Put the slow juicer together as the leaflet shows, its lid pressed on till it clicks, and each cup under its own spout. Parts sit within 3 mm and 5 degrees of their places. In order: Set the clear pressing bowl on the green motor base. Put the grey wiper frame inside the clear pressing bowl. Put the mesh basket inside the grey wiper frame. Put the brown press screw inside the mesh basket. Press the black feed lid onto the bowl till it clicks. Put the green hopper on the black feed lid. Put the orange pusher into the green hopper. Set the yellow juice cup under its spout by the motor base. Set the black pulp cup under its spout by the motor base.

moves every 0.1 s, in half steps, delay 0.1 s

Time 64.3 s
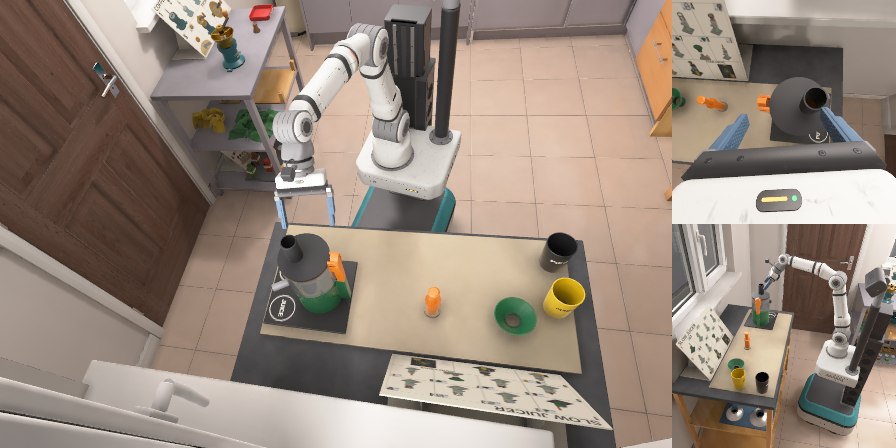C557 R453703378501583444400501500108e492666495

R601532481498490501500
R600538480498492501500
R598540479497492499500
R597540477497490499500
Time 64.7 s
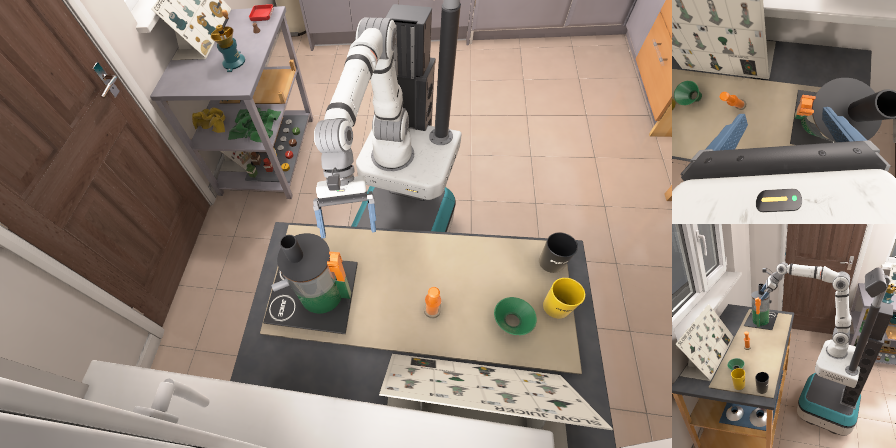C557 R476710375504582443400500493109e497665498

R597542477497490499500
R597546477497492499500
R594546476497492499500
R593546474497490499500
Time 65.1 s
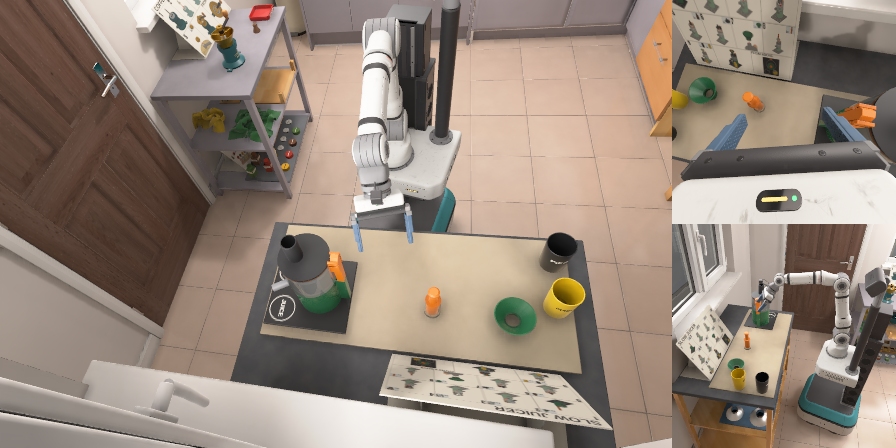C557 R497719370508581442401501487109e501665496

R593548474499490498500
R593550474499492498500
R592550475497492499500
R591548473497490499500
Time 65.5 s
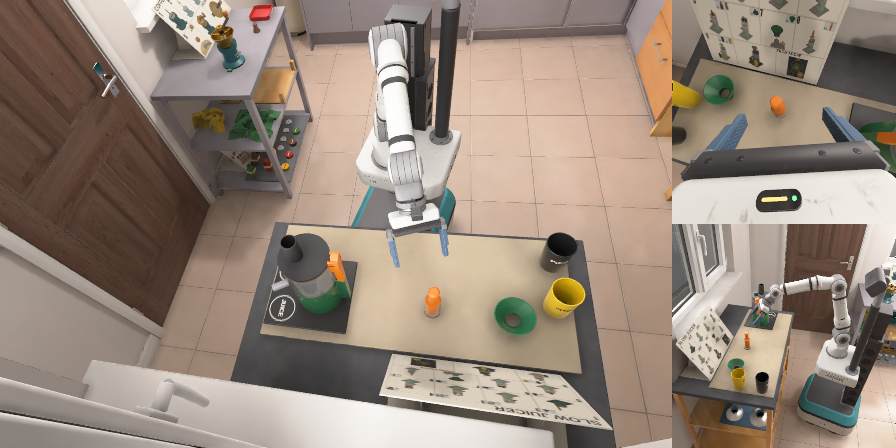C557 R518730364512581442402501481109e504667490

R591550473497490499500
R591552473497492499500
R591552473497492499500
R590554471497490499500
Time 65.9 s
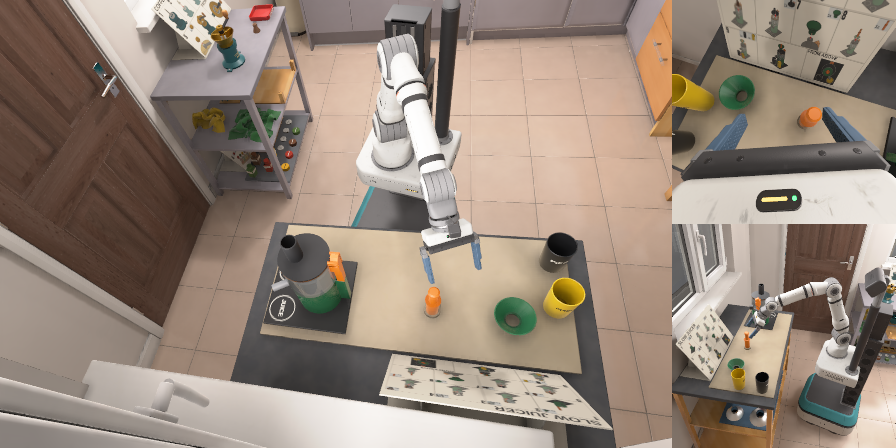C557 R538741359516580441403501475109e510670481

R587556470497490499500
R586556471497492499500
R585556469497492499500
R582558468497490499500
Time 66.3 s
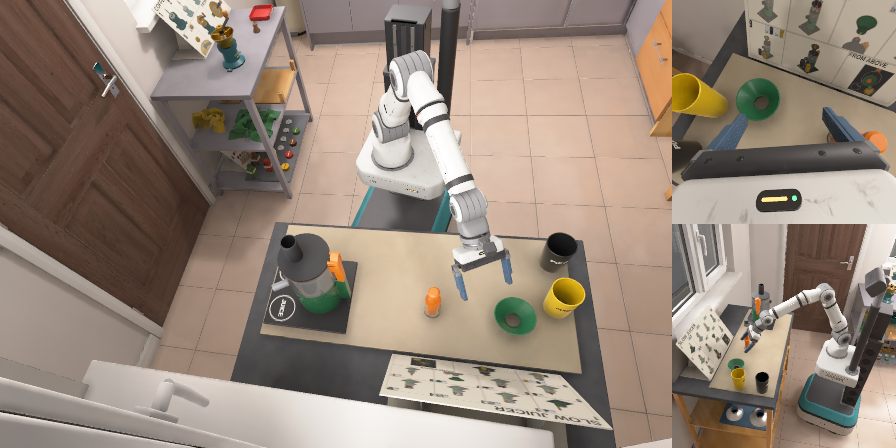C557 R557754352520579441405500468109e518677470

R567554473497492499500
R548544479499494498500
R525524487
hold
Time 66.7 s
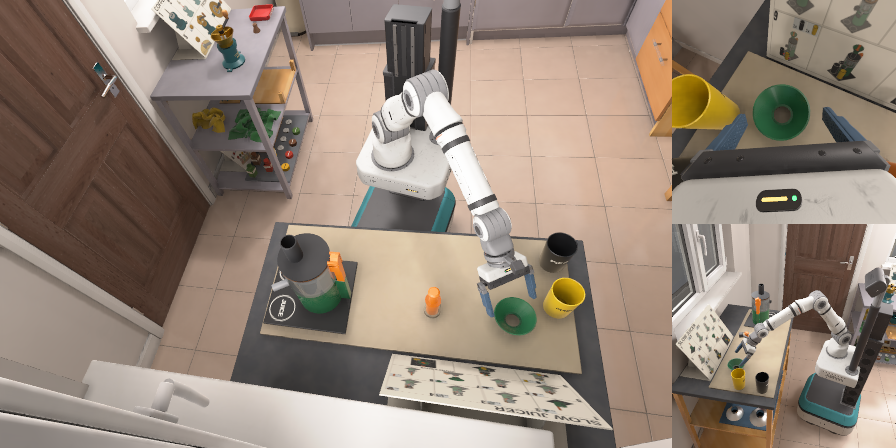C557 R572765346523578442407500463109e526685460

R501498502
hold
hold
R504520489
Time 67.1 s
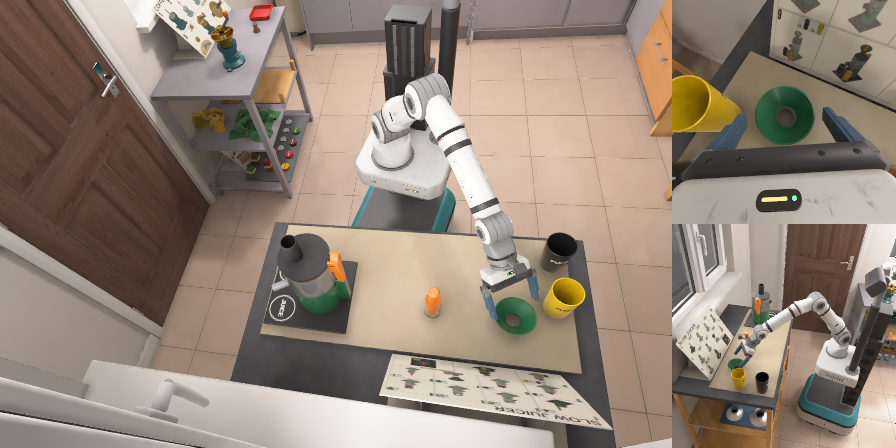C557 R573766346524578442407501463109e526685459

R507540482
R510550478
R507540482
R504524489
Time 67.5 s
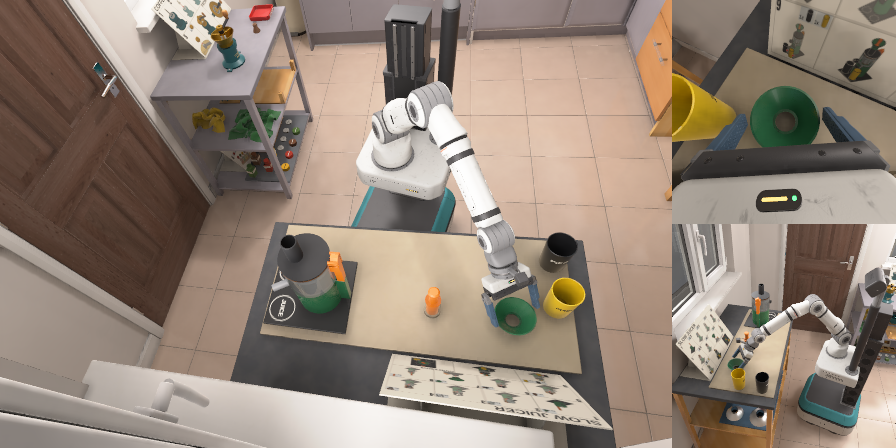C557 R574773343524578442407501463109e528689455

hold
hold
R500498500500502500460
R500500500500502500460
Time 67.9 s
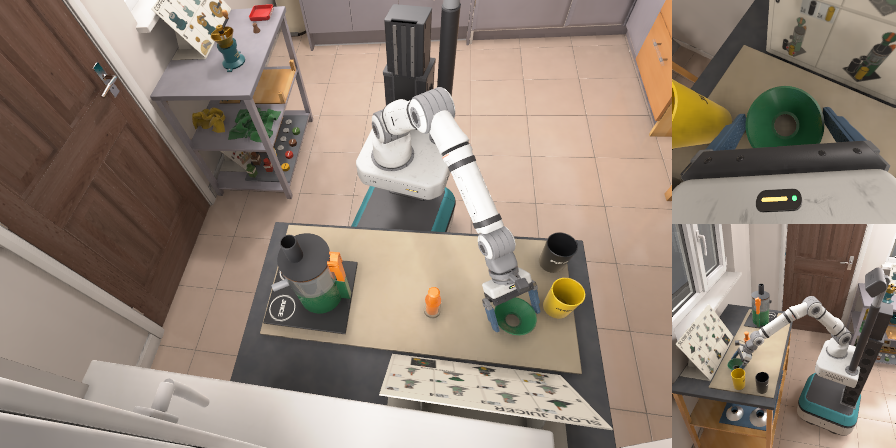C557 R575776341524578442407501463109e529691453

R500500500500500500460
R500498500500498500460
R500498500500500500490
R500500500500500500490
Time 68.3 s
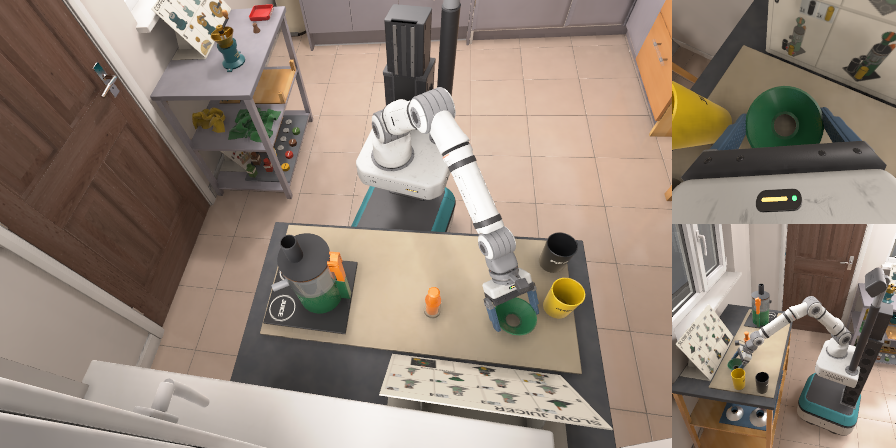C557 R575776341524578442407501463101e529692453

R501496502500500500490
R500480500
R500460500
R498444501
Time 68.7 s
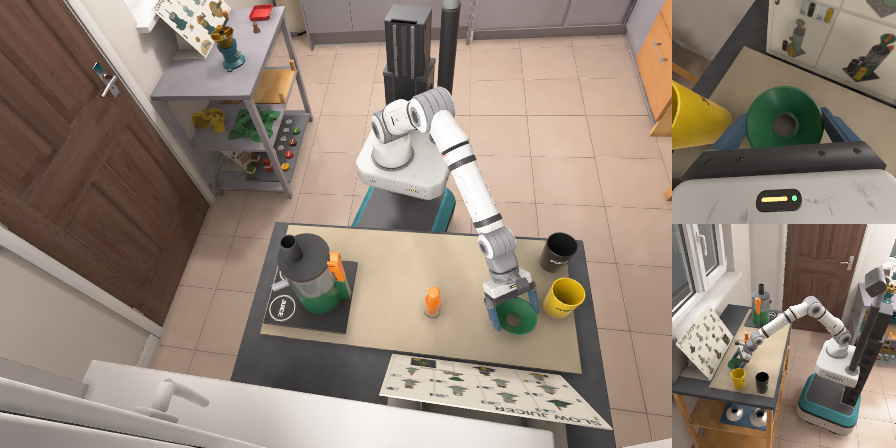C557 R575775341524578442407501463101e529691453

R498440501
R500458500
hold
hold
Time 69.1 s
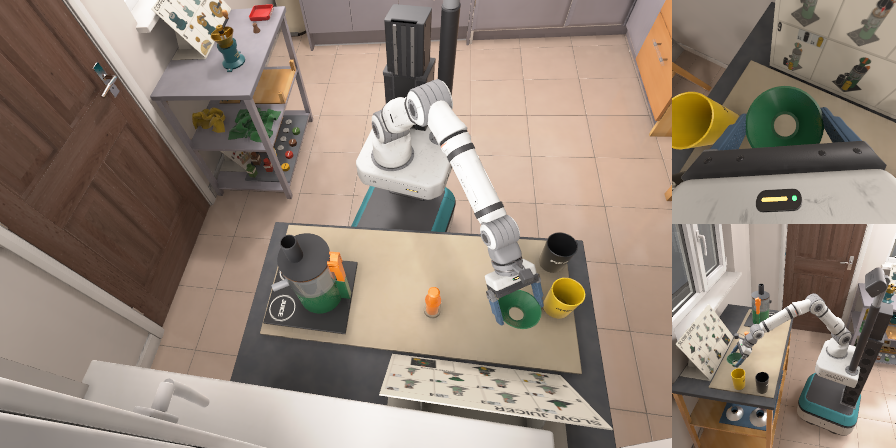C557 R575764341524578442407501463101e527688456

hold
hold
R476472506500506500500
R448444512500512500500
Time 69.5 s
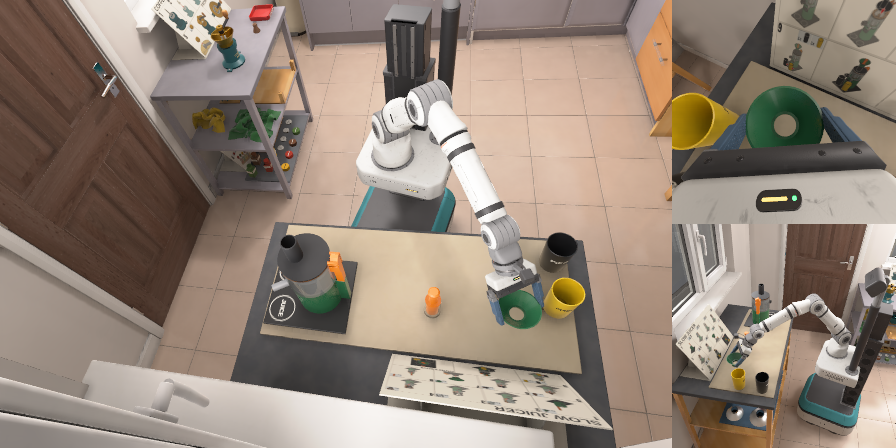C557 R574763341523578442407501464101e527688456

R426430515500514500500
R415436516500516500500
R409438516500516500500
R406436520501516502500
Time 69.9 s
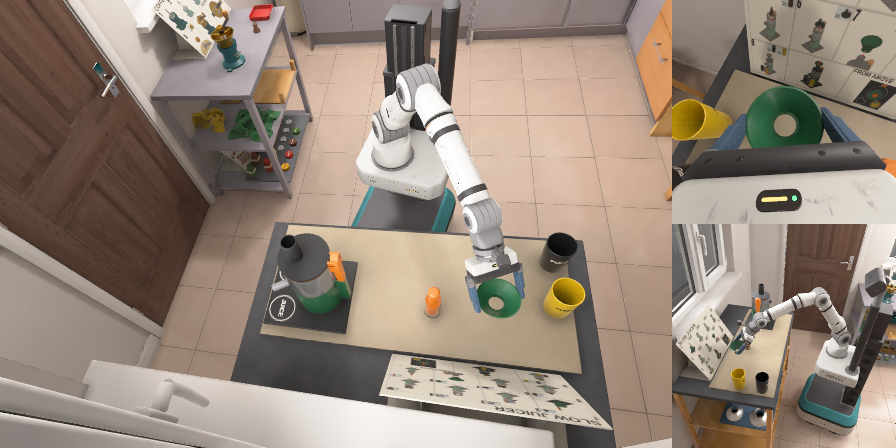C557 R558749344517578439403501474101e521681464

R406440520501516502500
R406442520500516500500
R406440520500516500500
R404442521501518502500
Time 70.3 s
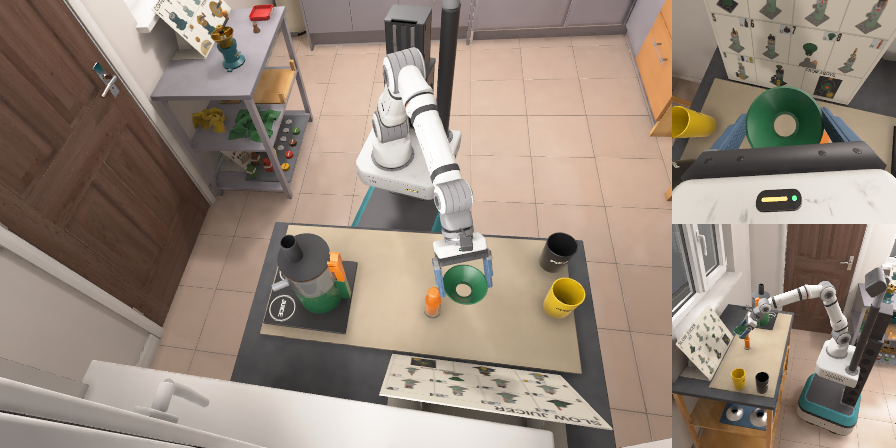C557 R537736348510578438401501486101e513674473

R403444519501518502500
R403444519500516500500
R401446520500516500500
R402446521500516500500
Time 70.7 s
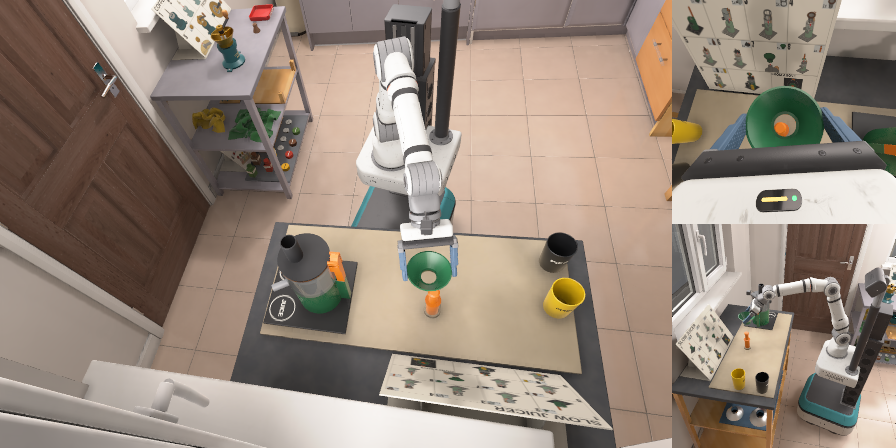C557 R516724353502578437400501498101e507670480

R402446521500518500500
R402448521500518500500
R402450521501516502500
R400450520501516502500
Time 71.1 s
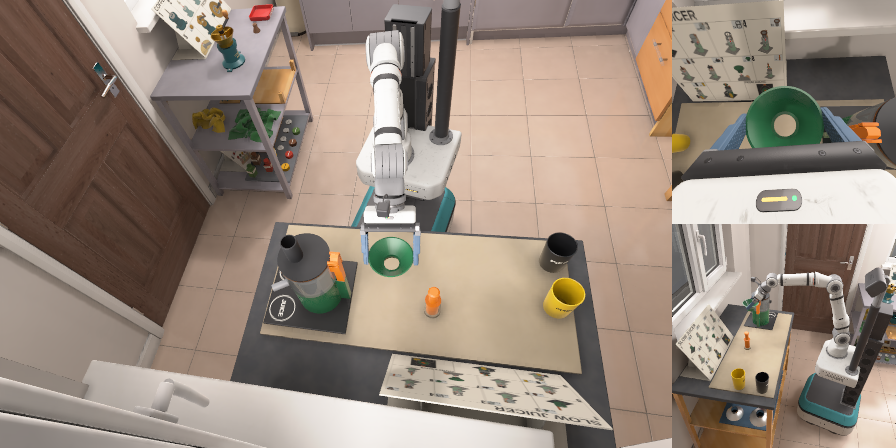C557 R494712357495578438401502511101e502668486

R400450520500518500500
R400452522500518500500
R399454523501516502500
R399456523501516502500
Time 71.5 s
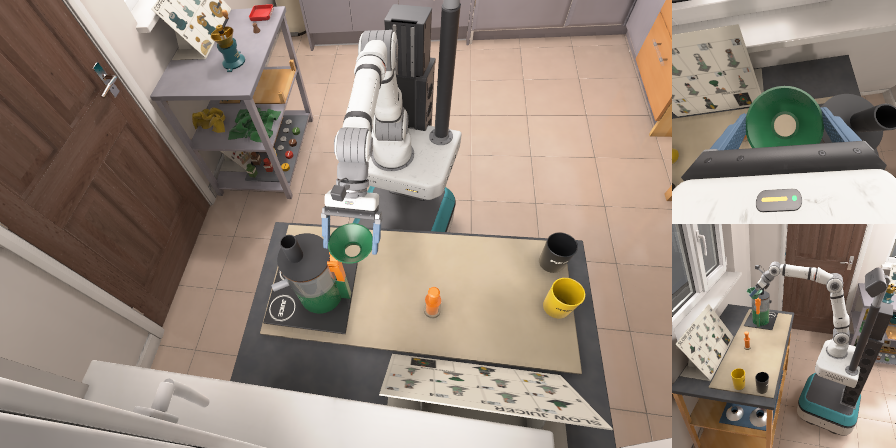C557 R472701362487578439403501523101e497668488

R396460522500516500500
R396464522500518500500
R394472523500518500500
R400482522500516500500
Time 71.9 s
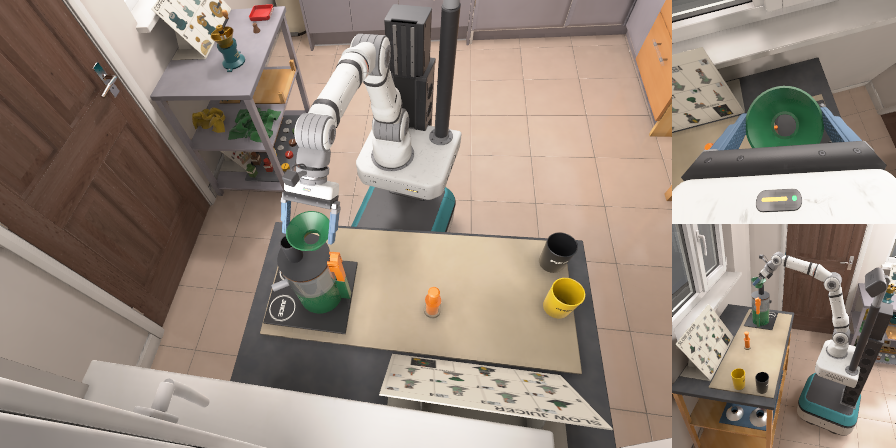C557 R449693366479578441406502535101e492669486

R427506517501512502500
R460526509501508502500
R486522504
hold
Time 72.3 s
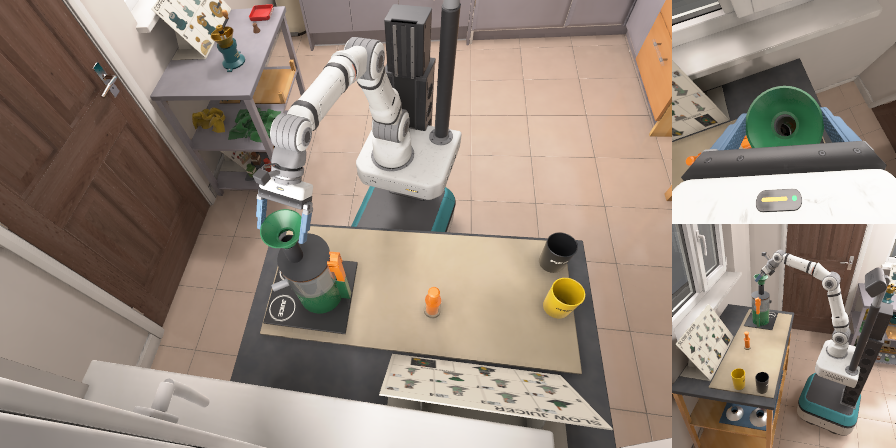C557 R436695369475578443409501542101e487670485

hold
hold
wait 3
R500506500498500501500
R498514501
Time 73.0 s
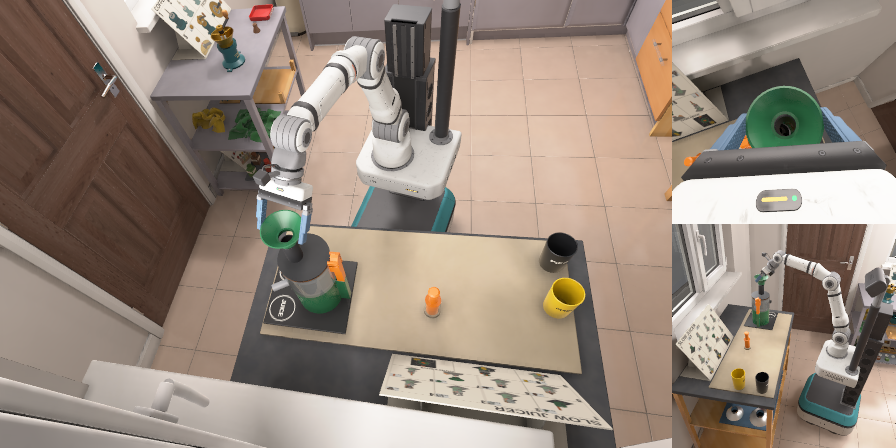C557 R436695369475578443409501542101e487670485

R500518500498500501500
R500520500
R500520500
R500518500
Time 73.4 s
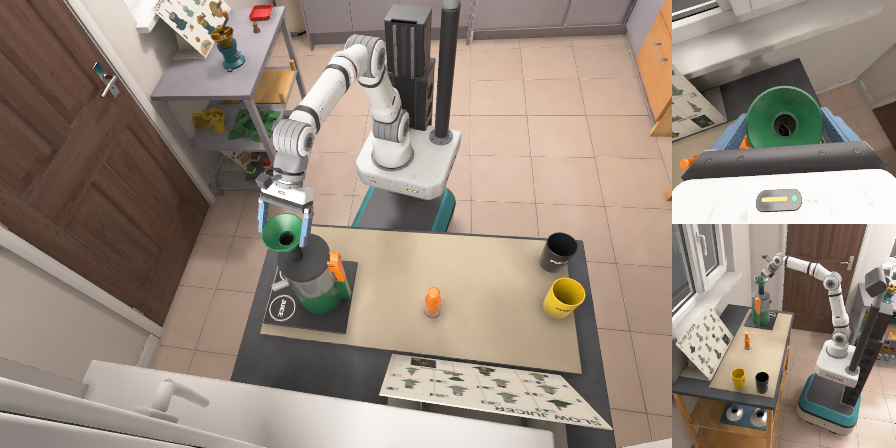C557 R436699369474578442409501542101e488669486

hold
hold
R500502500
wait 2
R500502500500500500510
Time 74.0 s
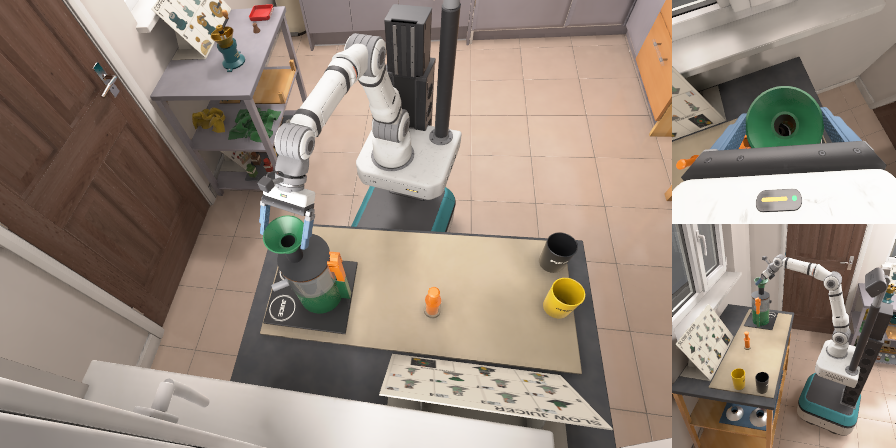C557 R436701369474577442409501542101e488669487

hold
hold
hold
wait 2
R506476515
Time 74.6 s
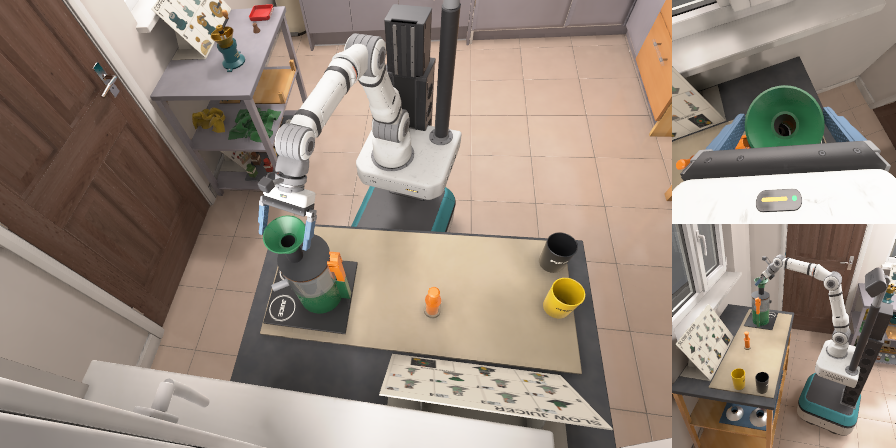C557 R436702369474577442409501542110e488669487

R514454531500500500460
R523440542500496500460
R533444540500494500460
R560462532500490500460
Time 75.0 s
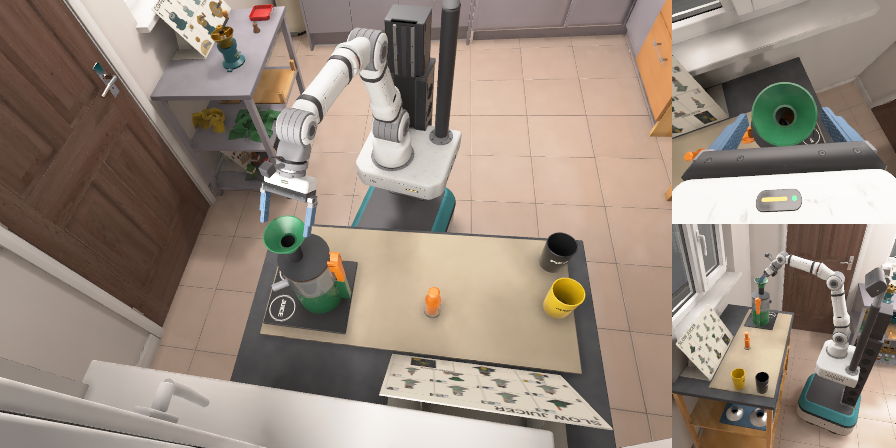C557 R438694375475577442409501541101e490667492

R589486524500486500460
R602514507500484500467
R602536494498484501500
R600552484497484499500
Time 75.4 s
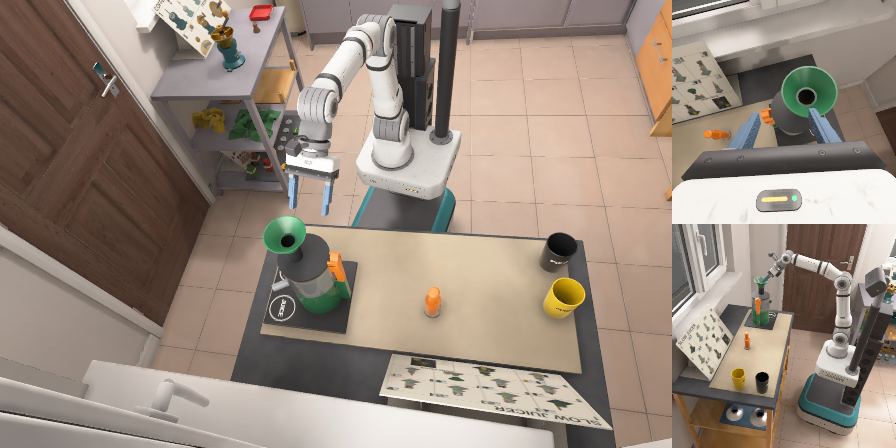C557 R456690380480577440405501532065e497664501

R597558481499484498500
R592562477500484500500
R589564474500484500500
R588566472499484498500
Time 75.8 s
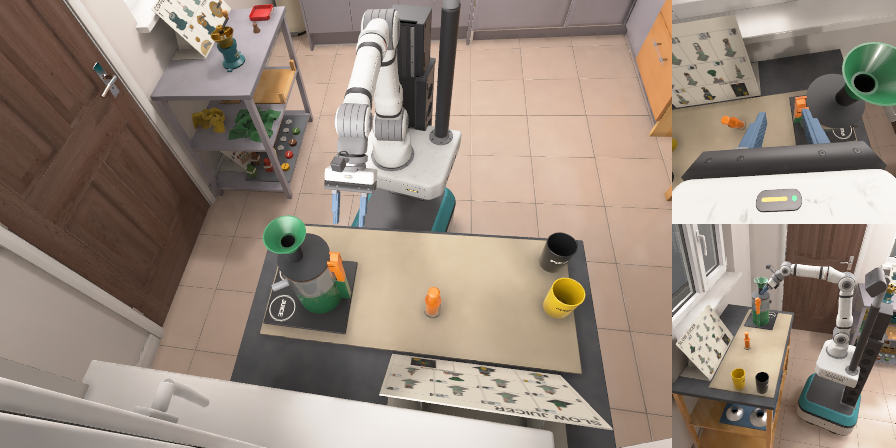C557 R477703376487576437402501521050e500664504

R586568471497482499500
R583572470498482501500
R581572471500484500500
R579574467499484498500
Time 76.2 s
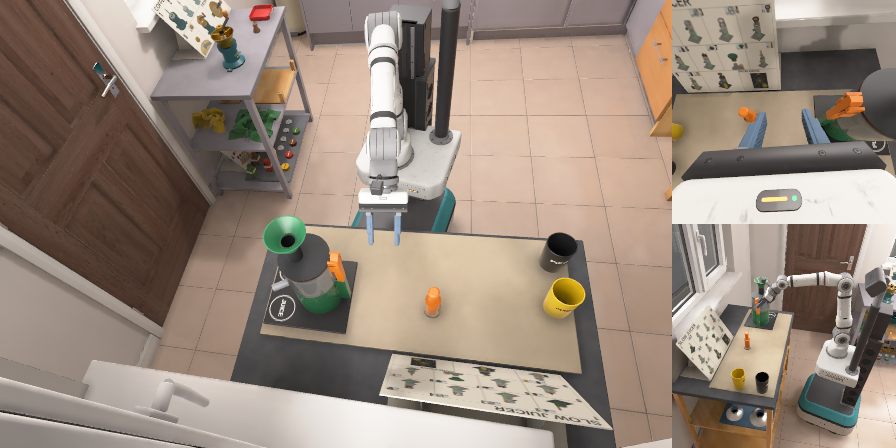C557 R496718370495576435400500509050e502664500

R579574467497484499500
R577576466497484499500
R571578467499484498500
R555570467500486500500
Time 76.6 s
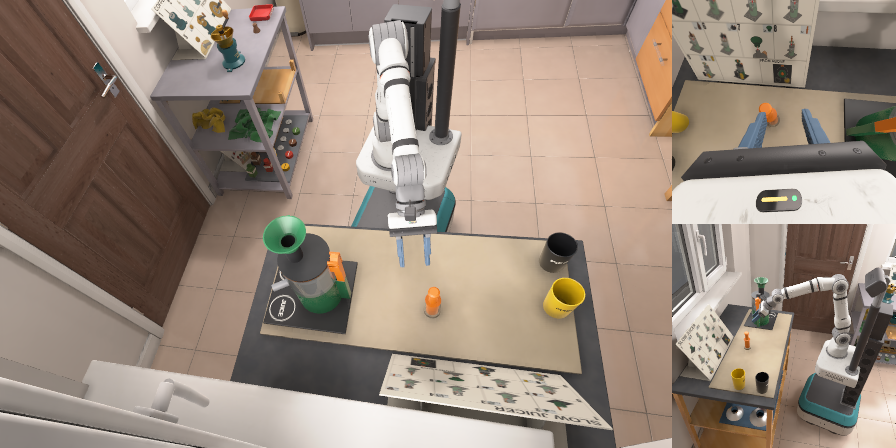C557 R513734363502575434400501497050e505666491

R538556472500488500500
R520532485
R505510496
R501498502
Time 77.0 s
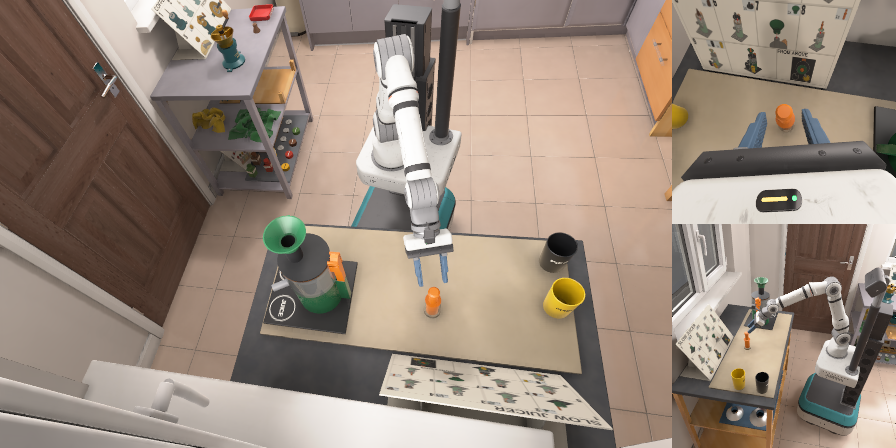C557 R522746357508575435401501489050e507670482

hold
hold
R500516491
R502532484499500498500
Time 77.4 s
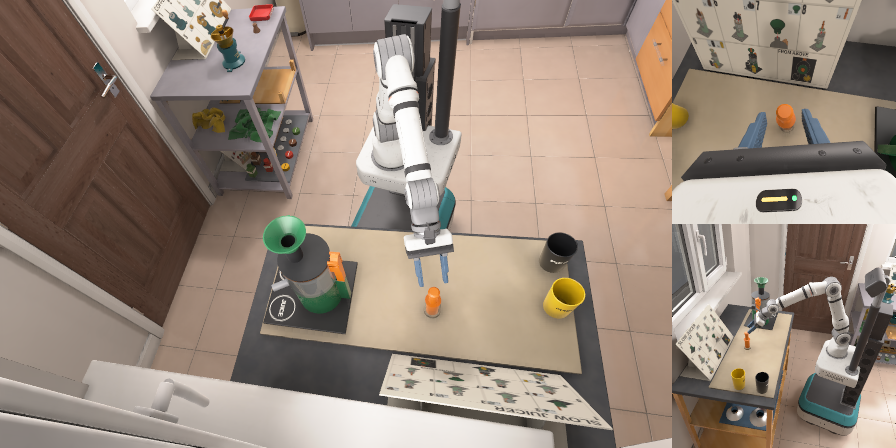C557 R522747357508575434401501489050e507670482

R502540479
R500536480
R503532481
R503530483
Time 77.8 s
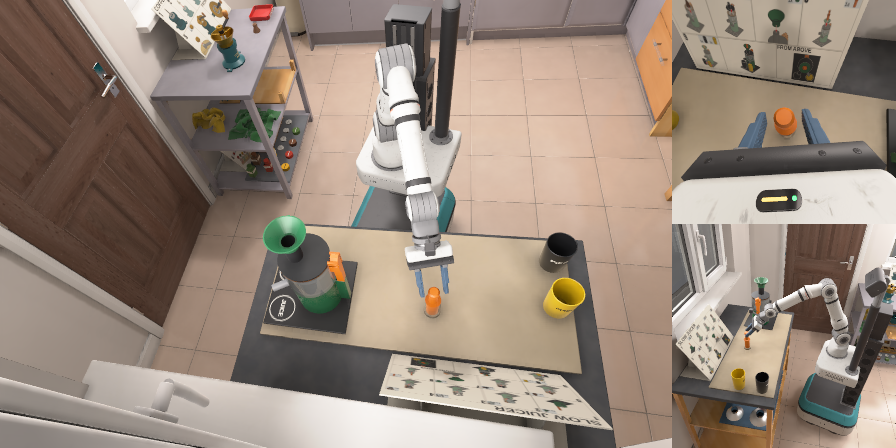C557 R522755353508575434401502489050e507672476

R502518490
hold
hold
R498500501500500500460
R498500501500500500460
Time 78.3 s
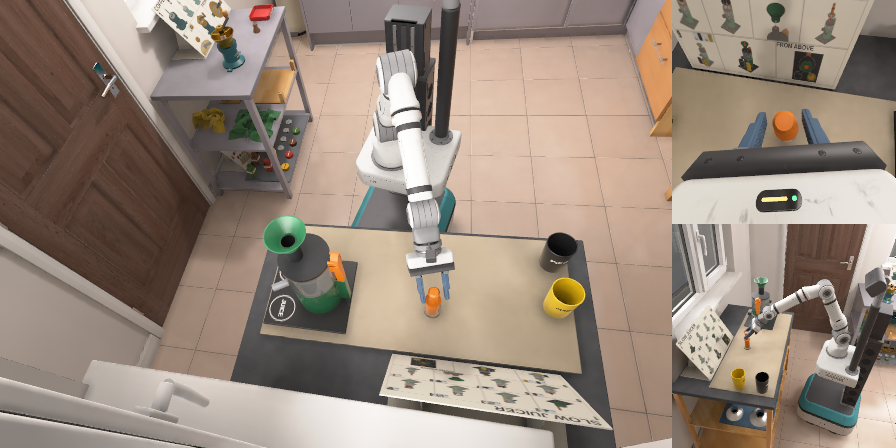C557 R523758351508575434401502489050e508674472

R500500500500500500460
R500498500500500500460
R500500500500500500467
hold
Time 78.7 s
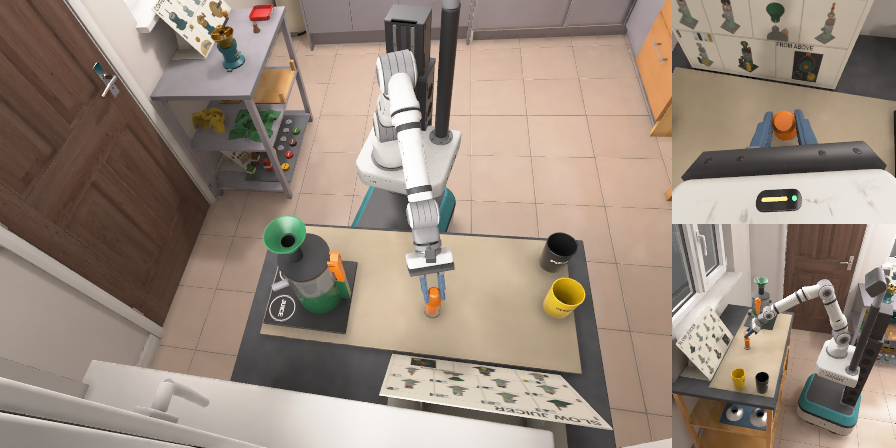C557 R523758351508575434401502489030e508674472

R501496502
R501480502
R500460500
R500444500
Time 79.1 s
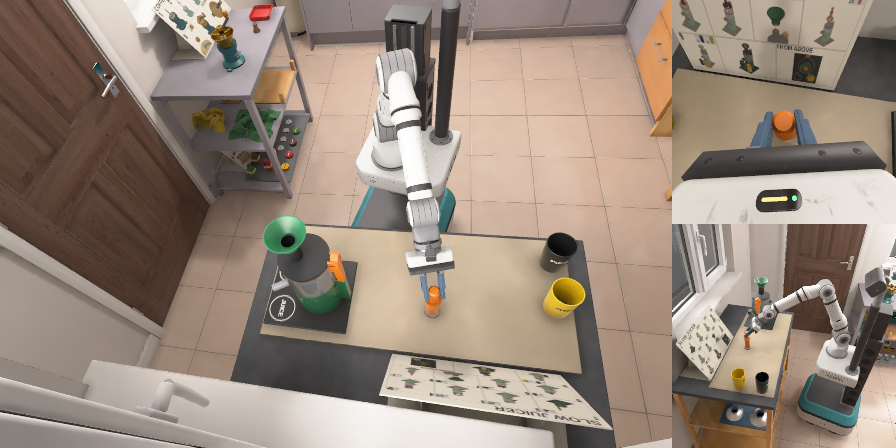C557 R523755351508575434401502489029e508674473

R500440500
R500460500
R500484500
hold
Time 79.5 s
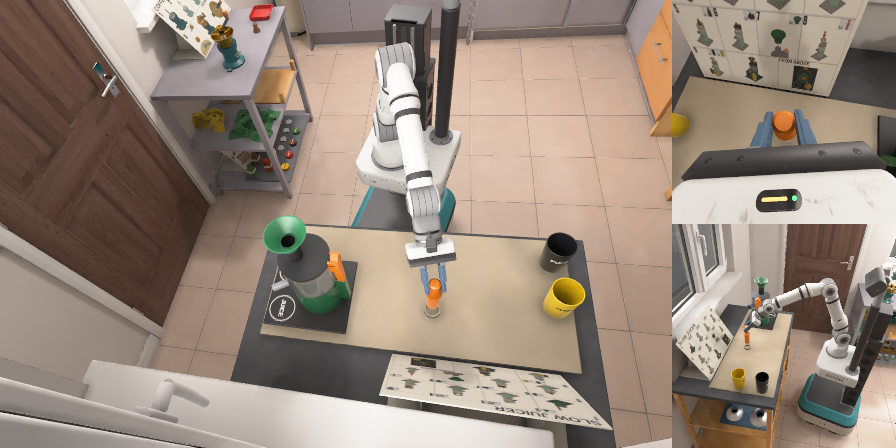C557 R523745351508575434401502489029e507672477

hold
hold
R496472500500504500500
R492442501500506500500
R485418505500508500500
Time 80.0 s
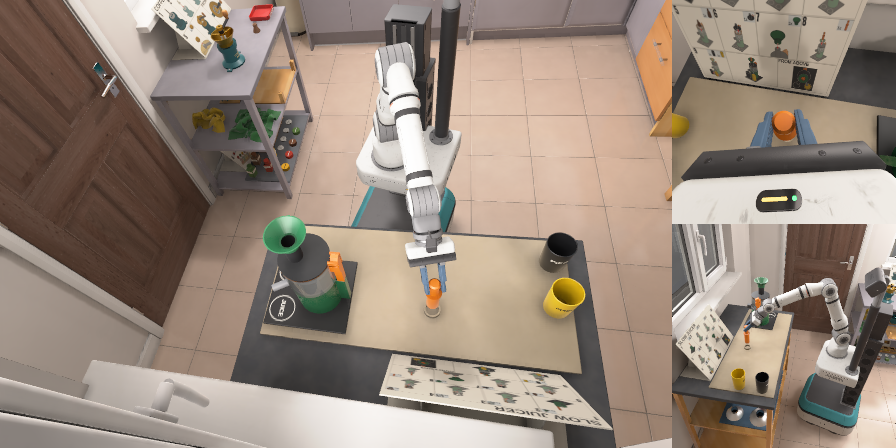C557 R522743351508575434400502490029e507672477

R474406505500512500500
R461402506500514500500
R454404509500512500500
R448408510500512500500
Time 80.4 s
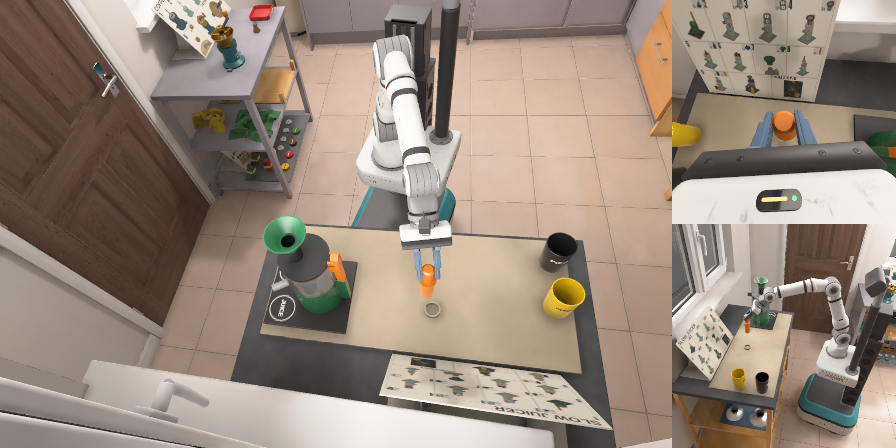C557 R517724352503575434400502498029e506669482

R444410512500512500500
R440414513500512500500
R434418514500514500500
R430422514500514500500
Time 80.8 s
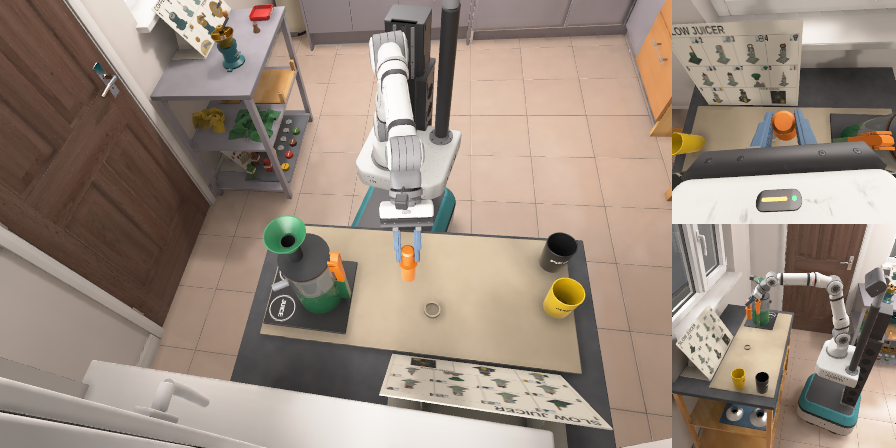C557 R505704354497575434400502507029e503668485

R428424515501512502500
R426426515501512502500
R422430517500512500500
R420432516500512500500
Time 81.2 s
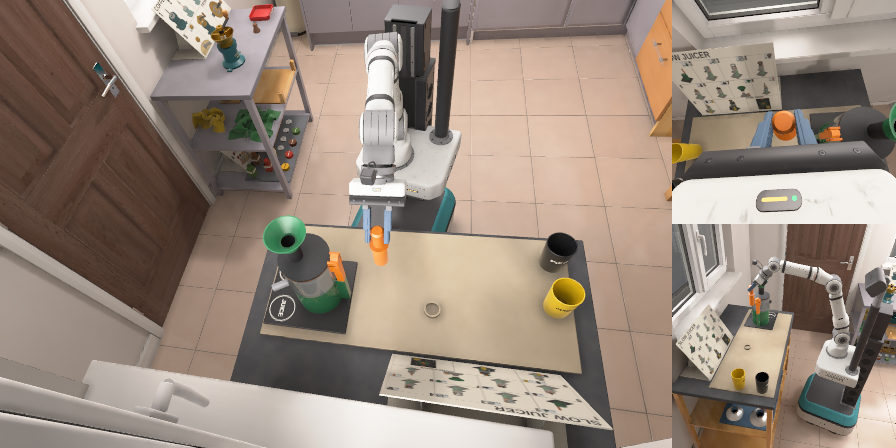C557 R489687358491575435401502516029e500669485

R418434517498514501500
R414440518498514501500
R410444520500512500500
R408450519500512500500
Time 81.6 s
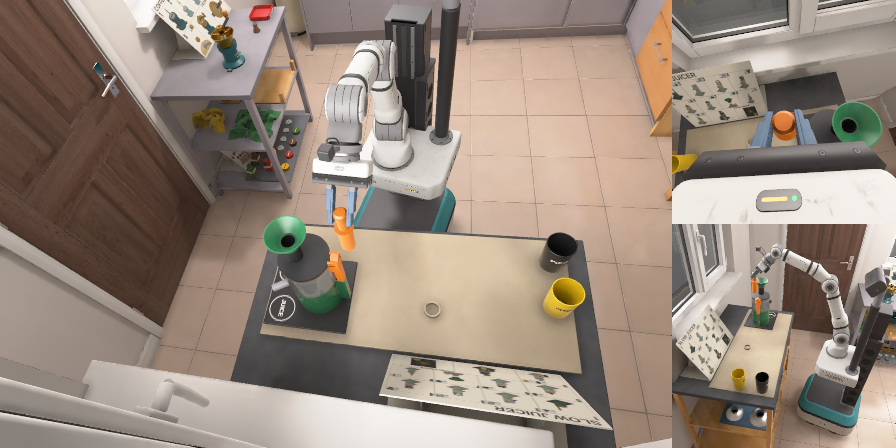C557 R471673361485575436403502526029e495670481

R408458519500512500500
R402466521500512500500
R400482522500514500500
R413516517500512500500
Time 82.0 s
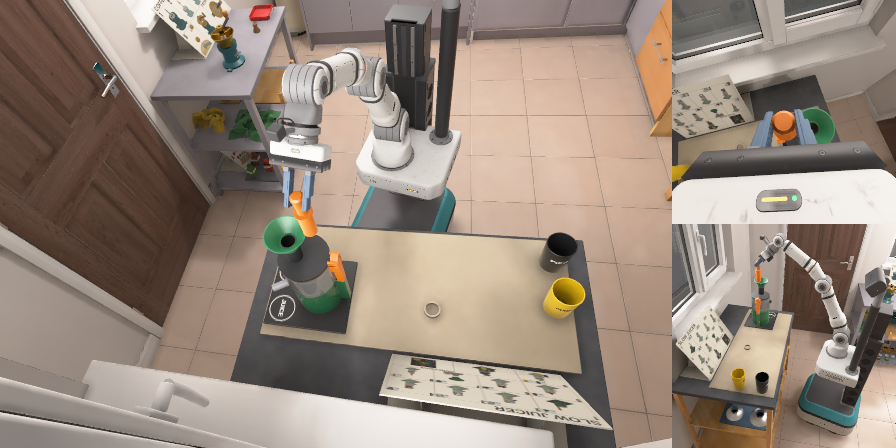C557 R450663366480575438406503534029e486676472

R434544514499510503500
R464558512499508503500
R488558507500506500500
R501538502
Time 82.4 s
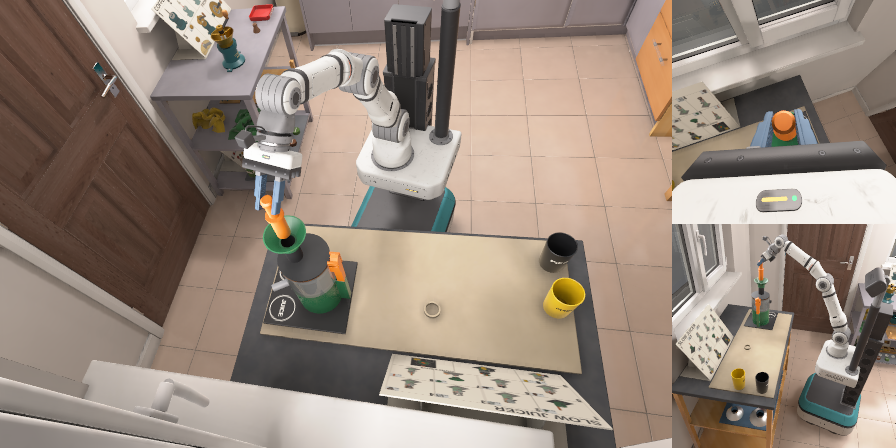C557 R435671369474575439409502541029e484673477

hold
hold
R500500500
hold
hold
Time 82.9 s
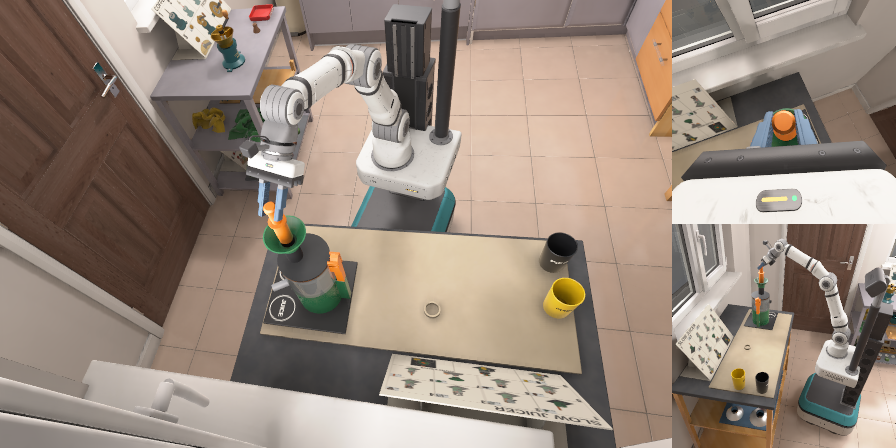C557 R435676369474575440409502542029e485672480

hold
R500508500
R502516499
R503520501
R501520502
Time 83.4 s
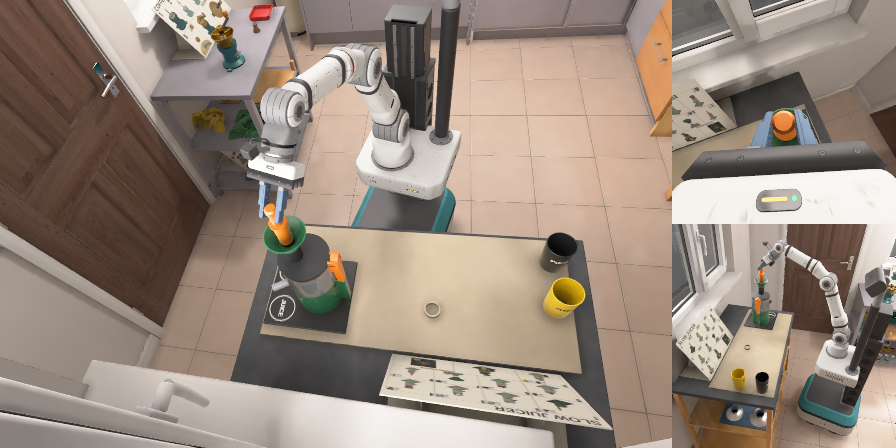C557 R435678369474575440409503542029e485671481

R500514500
R500504500
hold
hold
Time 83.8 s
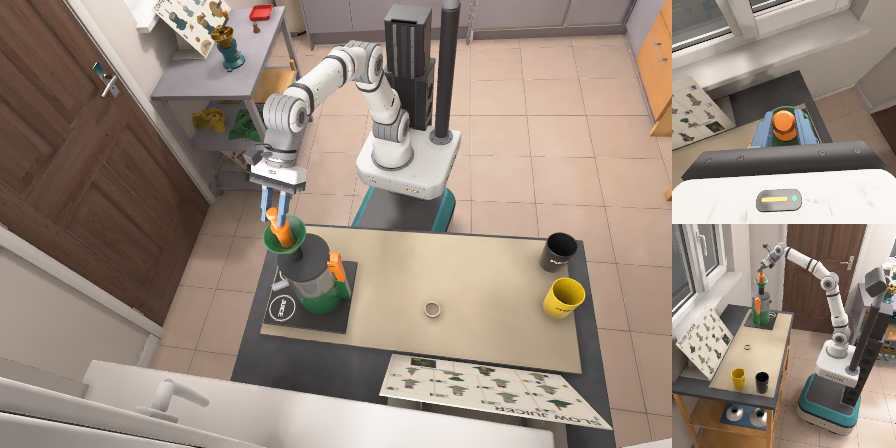C557 R435681369474575440409502542029e486671483

hold
R500524500
R500550500
R500564500
R501562502
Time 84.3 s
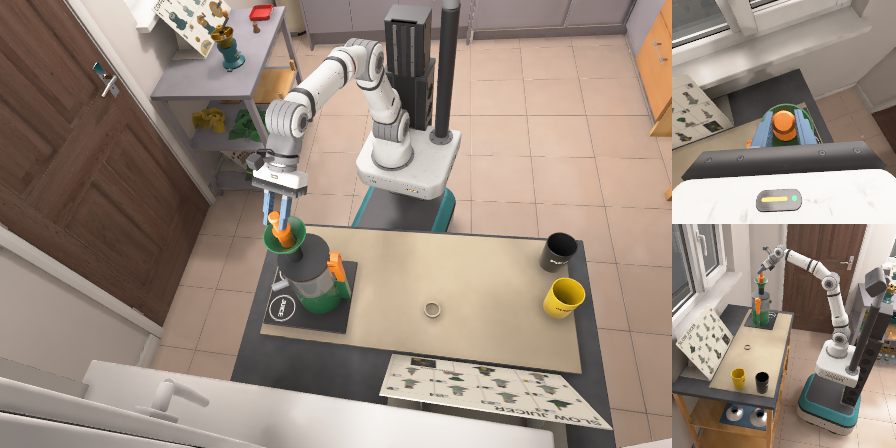C557 R435686368474575439409503542029e487670485

R501548502
R501532502
R501516502
R500504500
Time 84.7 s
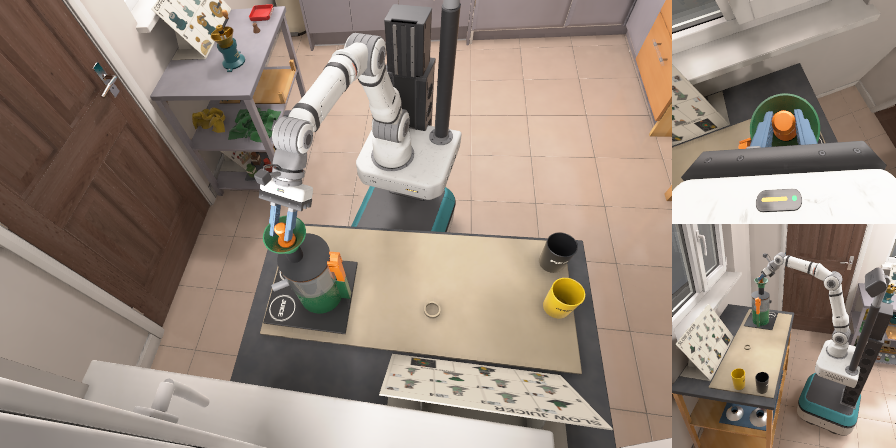C557 R435697369474575440409503542029e488669487

hold
hold
R500500500500500500517
hold
hold
